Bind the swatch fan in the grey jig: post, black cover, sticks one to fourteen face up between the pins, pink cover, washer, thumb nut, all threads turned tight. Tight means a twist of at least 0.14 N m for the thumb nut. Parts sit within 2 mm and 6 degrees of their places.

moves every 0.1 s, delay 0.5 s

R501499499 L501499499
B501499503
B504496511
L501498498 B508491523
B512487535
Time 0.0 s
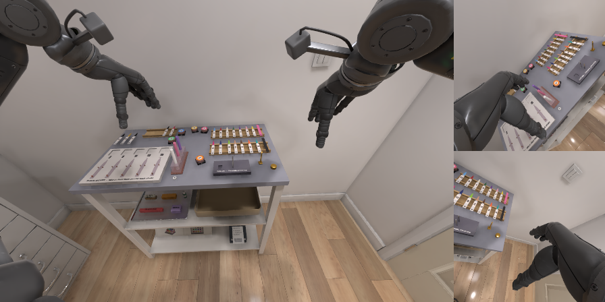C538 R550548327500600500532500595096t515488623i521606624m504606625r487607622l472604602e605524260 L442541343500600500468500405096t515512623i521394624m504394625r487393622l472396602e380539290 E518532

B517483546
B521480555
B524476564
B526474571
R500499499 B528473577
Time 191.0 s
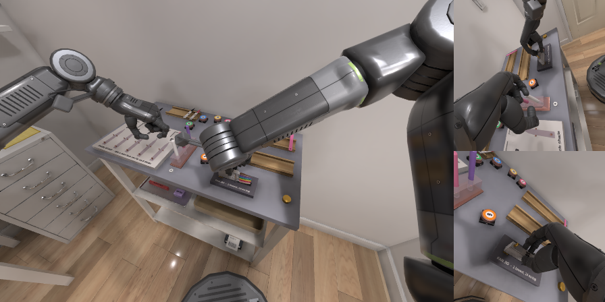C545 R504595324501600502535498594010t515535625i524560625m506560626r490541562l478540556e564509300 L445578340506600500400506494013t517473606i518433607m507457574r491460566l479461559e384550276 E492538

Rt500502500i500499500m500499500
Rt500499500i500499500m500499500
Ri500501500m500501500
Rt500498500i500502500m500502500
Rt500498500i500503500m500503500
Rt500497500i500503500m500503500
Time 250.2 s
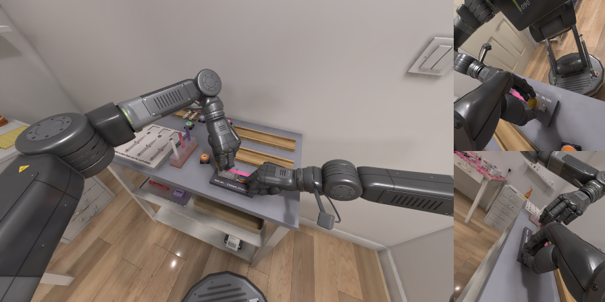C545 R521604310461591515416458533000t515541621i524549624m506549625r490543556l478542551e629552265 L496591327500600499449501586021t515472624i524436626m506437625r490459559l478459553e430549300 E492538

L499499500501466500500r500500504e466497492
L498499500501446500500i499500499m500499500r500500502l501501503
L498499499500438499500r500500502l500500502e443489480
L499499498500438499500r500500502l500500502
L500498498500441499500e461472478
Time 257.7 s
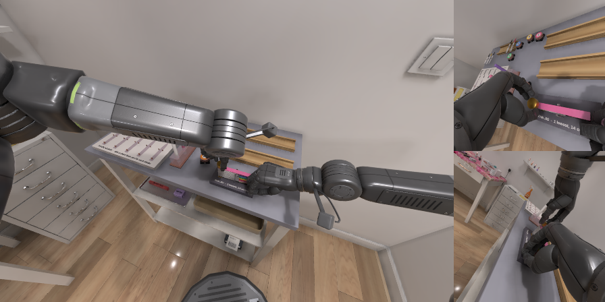C545 R521604310461591515416458533000t515541621i524549625m506549625r490543556l478542551e629552265 L496591327501600500539500408027t515474625i523432625m506433625r490460566l478461560e430521293 E492538

L500500499499508500500t501494499i500504499m500503500
L499500499499530500500i499504499r500500497l501499497e476498496
L499499499500550500500r500500497
L498499499500561500500l500500498e445502489
L499499499500564499500t499494498r499499498l500499498
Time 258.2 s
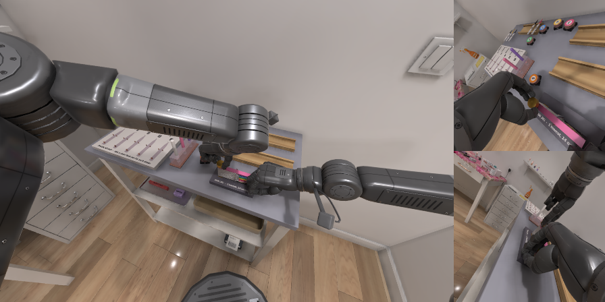C545 R521604310461591515416458533000t515541621i524549625m506549625r490543556l478542551e629552265 L496590327500600501565501424020t515470624i524435626m506436625r490460566l478461559e437521294 E492538

L499499499500564499500e444516486
L499500499501562499500e452514485
L499499499501555499500
L500499499500549499500
L500499499500545499500
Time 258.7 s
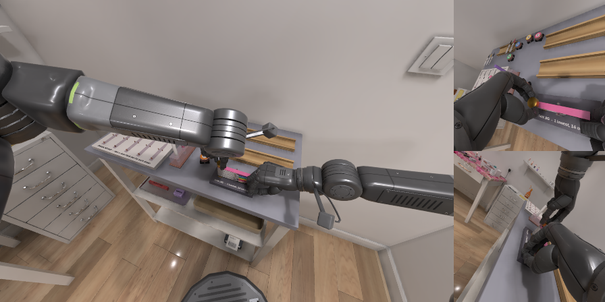C545 R521604310461591515416458533000t515541621i524549625m506549625r490543556l478542551e629552265 L496591327500600500518500402019t516470625i523436625m506437625r491460561l479460555e424522292 E492538

L499499500500543499500e491522502
L499499500500543499500
L499499499500544500500
L499500499500548500500
L499499499501553500500e524530518
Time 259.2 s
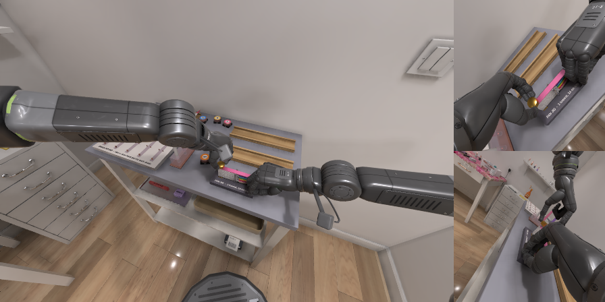C545 R521605311461591515416458533000t515541621i524549625m506549625r490543556l478542551e629552265 L496591327500600500426500432019t516470624i523436625m506437625r490459560l479459554e403531288 E492538

L499499499500557500500
L500499498500561500500
L500500498500564500500e556510520
L499499498500561499500
L499499498500542500500
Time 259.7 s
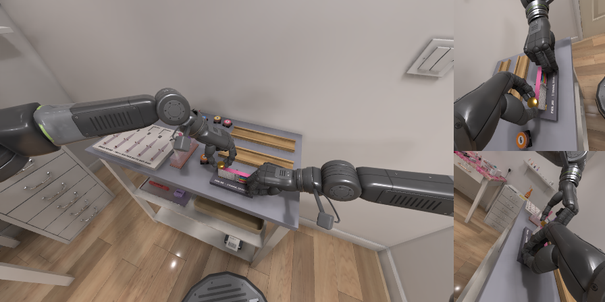C545 R521605311461591515416458533000t515541621i524549625m506549625r490543556l478542551e629552265 L496591327500600499400500490019t515470624i523436625m506437625r490459560l479459554e404542291 E492538

L499499499
L498499499501504501500
hold
hold
hold
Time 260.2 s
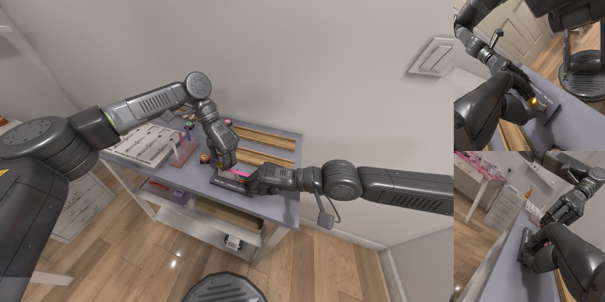C545 R521604310461591515416458533000t515541621i524549625m506549625r490543556l478542551e629552265 L496591327500600499435501576019t515470624i523436625m506437625r490459560l479459554e425550299 E492538

Lt499497500i500502500m500501500
Lt501500500i500501500m500501500
Lt500501500i500499500m500499500
Lt500501500i500498500m500498500
Lt500502500i500497500m500497500
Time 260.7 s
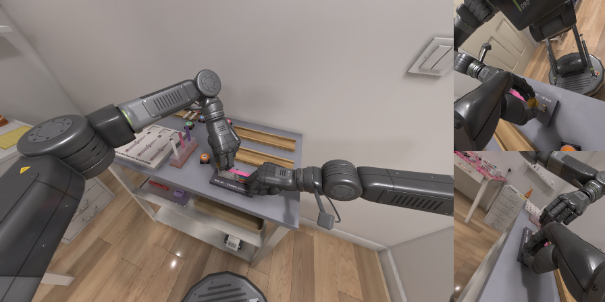C545 R521604310461591515416458533000t515541621i524549625m506549625r490543556l478542551e629552265 L496591327500600499449501586019t515470624i523436625m506437625r490459560l479459554e430550300 E492538

hold
Li500499500
Lm500499500
L499499499500488500500m500499500r500500501l500500501
L499499499500466500500m500499500e466498492
L498499500501446500500r500500502
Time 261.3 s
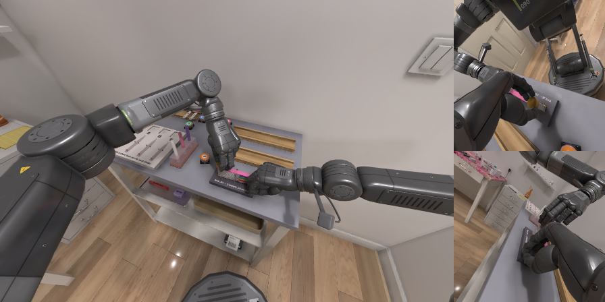C545 R521604310461591515416458533000t515541621i524549625m506549625r490543556l478542551e629552265 L496591327500600499449500586024t516473625i524433625m506434626r490459560l479459554e430550300 E492538

L498499499501437500500l500501501e442489480
L499498499500438499500t499501500r500500502l501502503
L500498499500442499500r500500502e461475479
L500498499500446499500r500500502l501501503e472462479
L500499499501451499500r500500502l500500502
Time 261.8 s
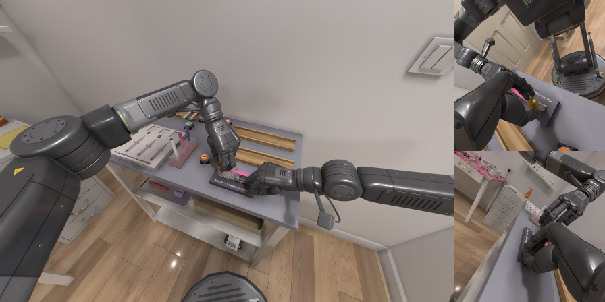C545 R521604310461591515416458533000t515541621i524549625m506549625r490543556l478542551e628552265 L496591327499600500429500570026t516473624i524432626m506433626r490459561l478459554e420549298 E492538

L499498498501456499500r500500502e497453484
L499499499500458499500l500500501
L500498499500459499500
L500499499500459499500r500500501e514478498
L500499499500459500500e511499506
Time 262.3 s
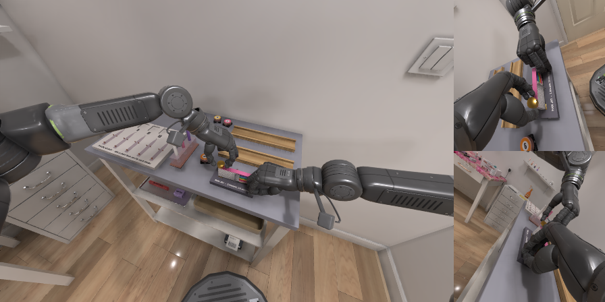C545 R521604310461591515416458533000t515541621i524549625m506548625r490543556l478542551e629552265 L496591327499600500400499491027t515474624i524432626m506432626r490459564l479461558e405540291 E492538

L499499499500453500500e518508513
L499499500500446500500
L500498500501440500500
L500499500500437500500e555486513
L500499499500436500500
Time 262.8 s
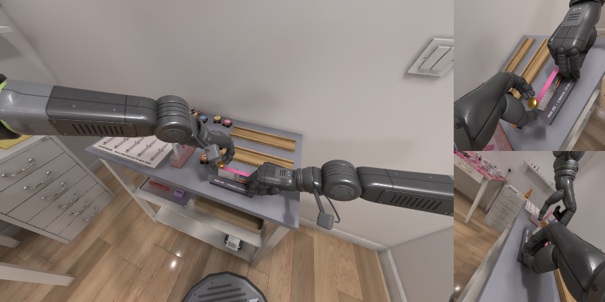C545 R521605311461591515416458533000t515541621i524549625m506549625r490543556l478542551e629552265 L496591327500600500428500430027t515474624i524432626m506432626r490459566l478461559e406522286 E492538

L499499499500436500500t500498500i500502500m500502500e559494509
L499499498500452501500t500495500i500505500m500506500
L499498499500475501500t500495500i500505500
Lt500495500i500505500m500504500
L498499499500499500500t500496499i500502499m500501499r500500499
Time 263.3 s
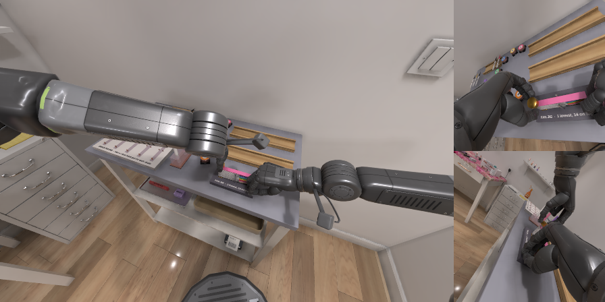C545 R521605311461591515416458533000t515541621i524549625m506548625r490543556l478542551e629552265 L496591327501600500517500401027t515474624i524432626m506432626r490460566l478461559e427520292 E492538

Lt501494498m500502498r500500497l501499498
hold
L500499499500517500500t501492498i499505499m500505499r500500497l501500497
L500499499499539500500r500500497l500500498
L499499499500558500500e448502492
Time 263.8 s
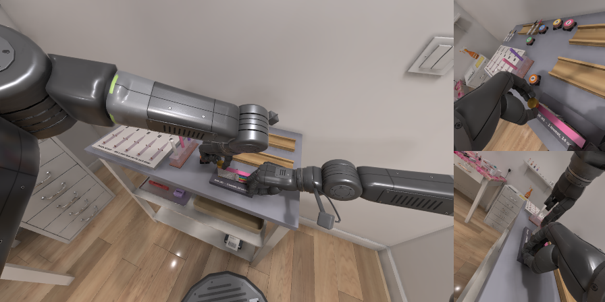C545 R521604310461591515416458533000t515541621i524549625m506548625r490543556l478542551e628552265 L496591327500600501565501424020t515472625i524436626m506437626r490460566l478461559e438519294 E492538

L498499499500563499500m500503499r500499497l500499498
L499499498500563499500e443512487
L499500498500563500500e447515486
L500499499500558500500e461511487
L499499499500552499500
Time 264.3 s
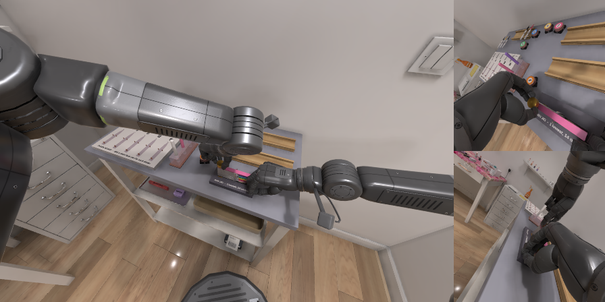C545 R521604310461591515416458533000t515541621i524549625m506548625r490543556l478542551e628552265 L496591327500600500548500412018t516471624i524437625m506438626r490460562l479460556e433519293 E492538

L499499499500545499500
L499499499500543499500
L500499500500543499500t499493499l500500499e489543507
L500499500500543499500e496558512
L499500499500547500500e507561515
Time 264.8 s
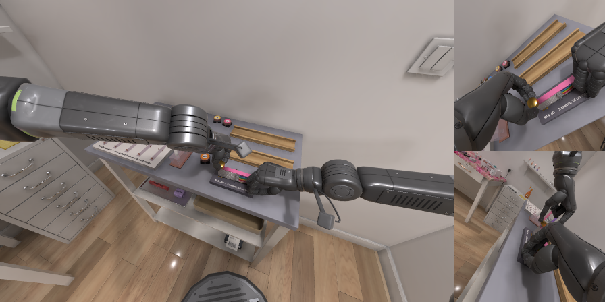C545 R521604310461591515416458533000t515541621i524549625m506548625r490543556l478542551e629552265 L496591327499600500451499413018t516471624i524437626m506438626r490459559l479459554e409524288 E492538

L498500499500553500500
L499500499500558500500
L499499499500562500500
L500499498501553499500
L500499498500533499500
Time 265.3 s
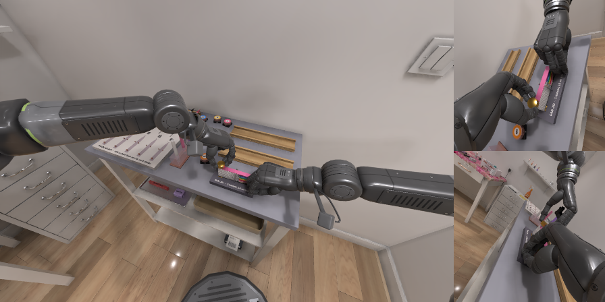C545 R521604310461591515416458533000t515541621i524549625m506548625r490543556l478542551e629552265 L496591327500600500406500465019t516471625i524437626m506438626r490459559l478459553e402540289 E492538

hold
L498499499
hold
hold
Lt498492498
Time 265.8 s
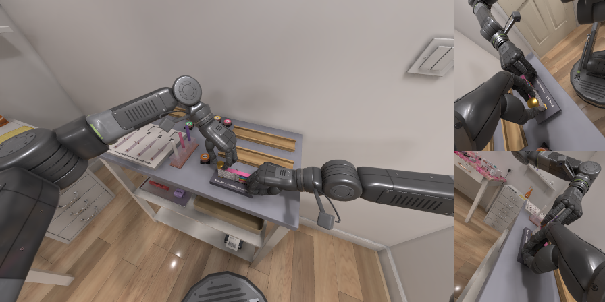C545 R521605310461591515416458533000t515541621i524549625m506548625r490543556l478542551e629552265 L496591327500600499415501552018t516471625i524437626m506438626r490459559l478459553e417555297 E492538

hold
Lt499496499i500502500m500502500
Lt501500500i500501500m500501500
Lt501501500i500499500m500499500
Lt500502500i500498500m500498500
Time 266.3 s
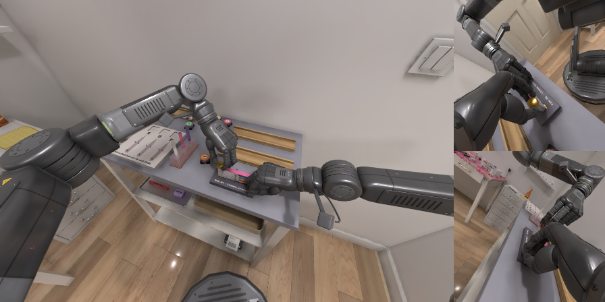C545 R521605310461591515416458533000t515541621i524549625m506548625r490543556l478542551e629552265 L496591327500600499421501561018t516471625i524437626m506438626r490459559l478459553e420555298 E492538

Lt500502500i500497500m500497500
Lt500503500i500497500m500497500
Lt500503500i500497500m500497500
Lr500500502l500500502
Lt500500499m500498499r500500503l500500503
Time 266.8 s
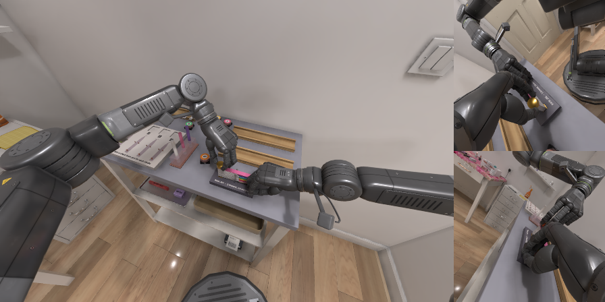C545 R521605310461591515416458533000t515541621i524549625m506548625r490543556l478542551e629552265 L496591327500600499421501561020t516472625i524436626m506437626r490459559l478459553e420555298 E492538

Lt499499499m500499499r500500503l500500503
L499499499501490500500r500500503e490496497
L498499499501468500500l500500502
L497499499501450500500r500500502
L498499499500443500500e458484481
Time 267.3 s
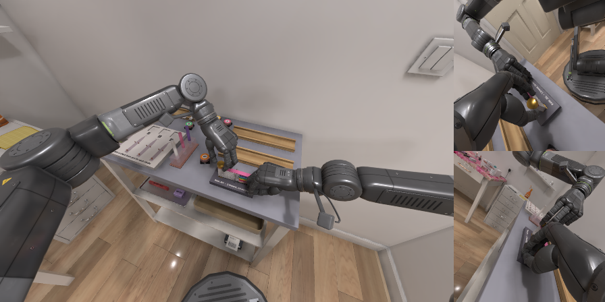C545 R521605310461591515416458533000t515541621i524549625m506548625r490543556l478542551e629552265 L496591327500600499421501561028t516476625i524432626m506433626r490459560l478460554e420555298 E492538

L499498499500444499500r500501501e467470482
L500498499500448499500r500501501l501501501
L500498498500452499500r500501501
L500499498500454499500
L500499498500455500500l500501501e504484499
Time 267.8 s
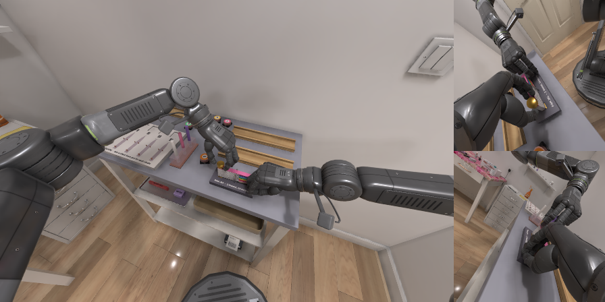C545 R521604310461591515416458533000t515541621i524549625m506548625r490543556l478542551e629552265 L496591327500600500403500522028t515475624i524432626m506432625r490459564l478460558e407552293 E492538

L500499498500455500500e509504506
L500498499500452500500e517511512
L500499500500446499500
L500498500501451499500t500496500i500507499m500505500
L500498499501470500500
